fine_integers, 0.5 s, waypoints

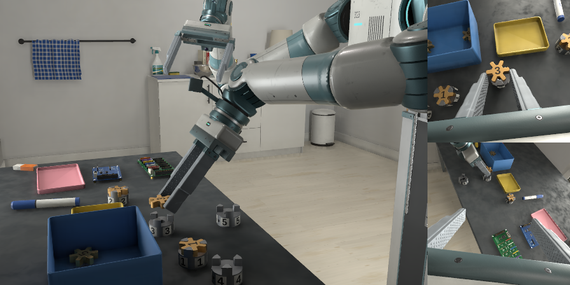R 561 -72 262, 37 66 -66, 92 -37 13, 128. L 648 293 62, 61 9 -79, 15 -99 0, 43. Camera 685 1033 345, -15 -96 -23, -99 16 0
56079,-7225,26176,-20950,-15009,-10576,12800,64788,29316,6156,-29154,-2142,-10069,4284

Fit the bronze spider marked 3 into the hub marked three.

56058,-7232,26185,-20940,-15008,-10589,12800,64875,29282,5273,-29158,-2123,-10113,3731
